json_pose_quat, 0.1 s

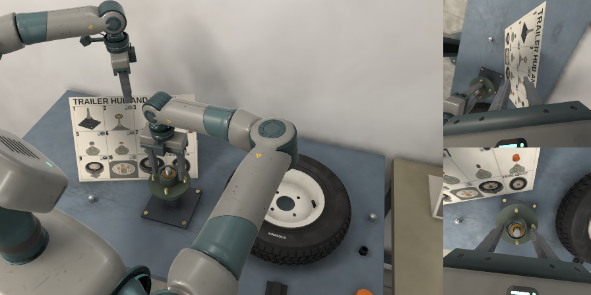R 535 110 168, 0 0 -100, 25 -97 0, 74. L 637 318 322, -1 0 -100, 73 68 0, 37. Base. Camera -66 -404 1086, 61 33 -72, 49 -87 1
{"right": {"position": [0.535, 0.110, 0.168], "rotation": [0.001, 0.992, 0.125, -0.001], "gripper": 0.074}, "left": {"position": [0.637, 0.318, 0.322], "rotation": [0.003, -0.401, -0.916, 0.001], "gripper": 0.037}, "base": [0.000, 0.000, 0.000]}

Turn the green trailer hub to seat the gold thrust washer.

{"right": {"position": [0.535, 0.111, 0.168], "rotation": [0.002, 0.992, 0.125, -0.001], "gripper": 0.058}}
